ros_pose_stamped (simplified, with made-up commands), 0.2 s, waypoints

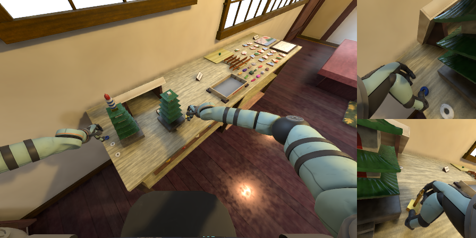R 596 -54 17, 1 41 -91, 100 -1 0, 21, tips 13 16 90, 14 63 91, 5 37 62. L 452 396 38, 13 -22 -97, -86 -51 0, 24, tips 13 -14 90, 13 -64 91, 5 -37 62. Base. Head 0 46. Camera 141 1 595, 60 0 -80, 0 -100 0
right_pose: {position: {x: 0.5962, y: -0.0543, z: 0.0167}, orientation: {x: -0.697, y: -0.687, z: -0.149, w: 0.146}}
right_gripper: {position: 0.0210}
right_thumb: {thumb_x: 0.0134, thumb_y: 0.0161, thumb_z: 0.0904}
right_index: {index_x: 0.0138, index_y: 0.0628, index_z: 0.0915}
right_middle: {middle_x: 0.0053, middle_y: 0.0365, middle_z: 0.0624}
left_pose: {position: {x: 0.4521, y: 0.3962, z: 0.0380}, orientation: {x: 0.861, y: -0.492, z: 0.114, w: 0.064}}
left_gripper: {position: 0.0237}
left_thumb: {thumb_x: 0.0134, thumb_y: -0.0143, thumb_z: 0.0904}
left_index: {index_x: 0.0133, index_y: -0.0643, index_z: 0.0914}
left_middle: {middle_x: 0.0055, middle_y: -0.0368, middle_z: 0.0622}
base: {forward: 0.0000, left: 0.0000, turn_left: 0.000}
head: {pan: -0.001, tilt: 0.798}

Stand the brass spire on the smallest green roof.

right_pose: {position: {x: 0.5963, y: -0.0545, z: 0.0061}, orientation: {x: -0.693, y: -0.691, z: -0.146, w: 0.144}}
right_gripper: {position: 0.0204}
right_thumb: {thumb_x: 0.0133, thumb_y: 0.0175, thumb_z: 0.0904}
right_index: {index_x: 0.0138, index_y: 0.0613, index_z: 0.0914}
right_middle: {middle_x: 0.0053, middle_y: 0.0366, middle_z: 0.0625}
left_pose: {position: {x: 0.4518, y: 0.3962, z: 0.0381}, orientation: {x: 0.859, y: -0.495, z: 0.112, w: 0.064}}
left_thumb: {thumb_x: 0.0136, thumb_y: -0.0136, thumb_z: 0.0900}
left_index: {index_x: 0.0136, index_y: -0.0639, index_z: 0.0923}
left_middle: {middle_x: 0.0055, middle_y: -0.0369, middle_z: 0.0617}
base: {forward: 0.0003, left: 0.0000, turn_left: 0.000}
head: {pan: 0.004, tilt: 0.806}
